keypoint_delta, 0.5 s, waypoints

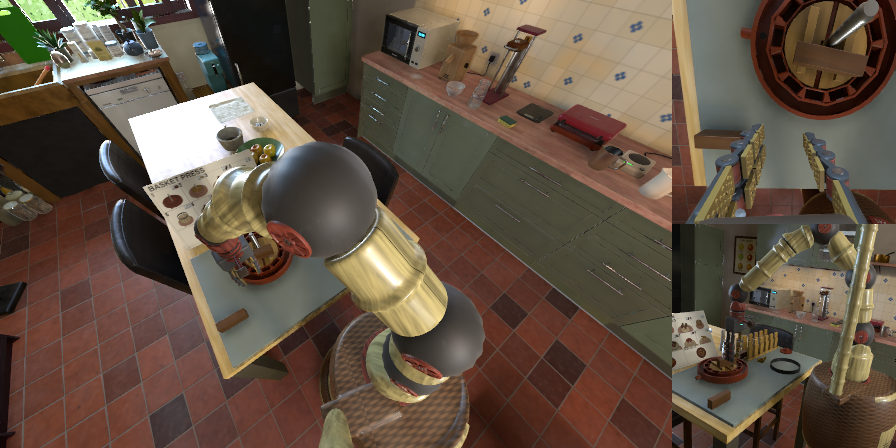R -286 730 301, -1 100 0, 79 1 62, 46. Base. Camera 911, 0 82 57, 100 0 0

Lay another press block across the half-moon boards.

R473525447487499537515499460 B499501500
